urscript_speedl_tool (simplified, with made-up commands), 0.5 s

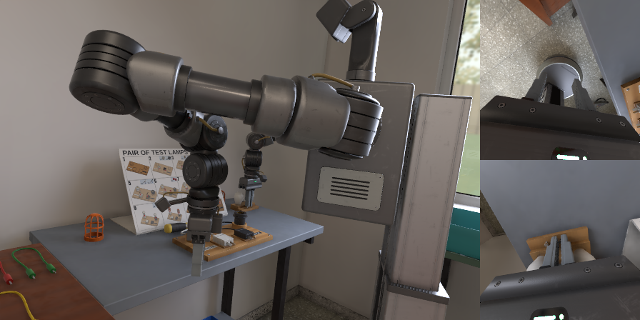R 73 372 1431, 0 100 0, -66 0 -75, 7. L -63 320 676, 0 100 0, -3 0 100, 50. Base. Camera 403, 1 12 99, 100 -9 0

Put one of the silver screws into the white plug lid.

right: speedl(in_tool([0.005, 0.010, -0.050, 0.00, 0.00, -0.56]), a=5)
right: rq_move(255)
left: speedl(in_tool([0.000, 0.000, 0.000, 0.00, 0.00, 0.00]), a=5)
left: rq_move(139)
set_base([0.000, 0.000, 0.000])
